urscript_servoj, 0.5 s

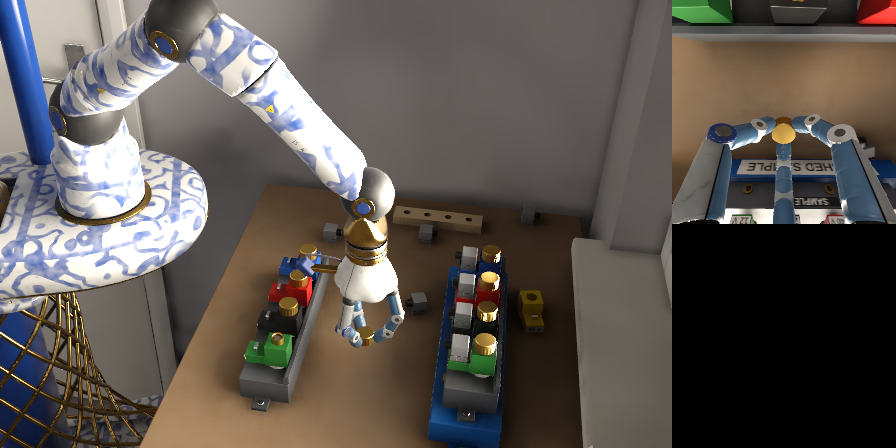R joints 51 46 21 97 -23 41 -60, 465 -285 886, 1 0 -100, 74 67 0, 23, tips 0 -20 146, 16 9 146, -17 9 146. Torso joints 587. Base. Camera 301 -1218 1758, 10 81 -58, 99 -13 0
servoj([0.8864, 0.8025, 0.3744, 1.6889, -0.4096, 0.7198, -1.0386])
rq_move(214)
set_thumb([0.000, -0.020, 0.146])
set_index([0.016, 0.009, 0.146])
set_middle([-0.017, 0.009, 0.146])
set_torso([0.587])
set_base([0.000, 0.000, 0.0000])

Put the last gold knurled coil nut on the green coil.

servoj([1.1495, 0.7221, 0.6022, 1.8339, -0.5708, 0.7572, -1.8175])
rq_move(241)
set_thumb([0.000, -0.009, 0.141])
set_index([0.002, 0.002, 0.139])
set_middle([-0.003, 0.001, 0.138])
